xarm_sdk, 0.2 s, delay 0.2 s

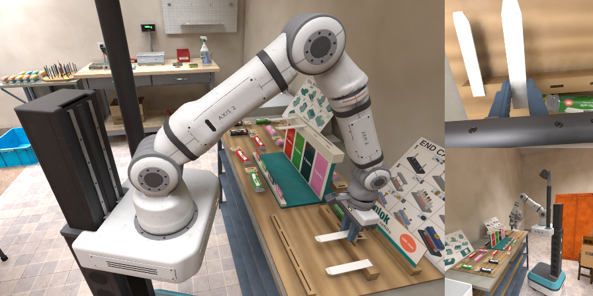R 569 124 900, 1 1 -100, -35 94 0, 21. Base. Camera 289 -429 1491, -15 85 -51, 98 18 -1
arm.set_servo_cartesian([569.2, 124.4, 900.5, 179.8, 0.5, -159.5])
arm.set_gripper_position(161)
base.move(0.0, 0.0, 0.0)

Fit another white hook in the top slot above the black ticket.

arm.set_servo_cartesian([542.2, 180.5, 964.5, 180.0, 0.1, -159.5])
arm.set_gripper_position(0)
base.move(-0.1, 0.0, 0.0)
